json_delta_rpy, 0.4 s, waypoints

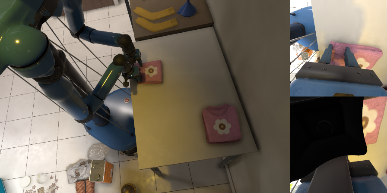R 291 29 21, 26 4 -96, 96 6 27, 9. L 274 141 20, 12 -1 -99, 99 6 12, 40. Base. Camera 512 -594 1108, -15 42 -89, 99 4 -14

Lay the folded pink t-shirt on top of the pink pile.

{"right": {"position": {"x": 0.4, "y": -0.3, "z": -2.7}, "rotation": {"roll": -0.2, "pitch": 0.2, "yaw": -0.1}, "grip": 0.06}, "left": {"position": {"x": -1.9, "y": 1.3, "z": 4.7}, "rotation": {"roll": 0.0, "pitch": 0.1, "yaw": -0.5}, "grip": 0.54}}
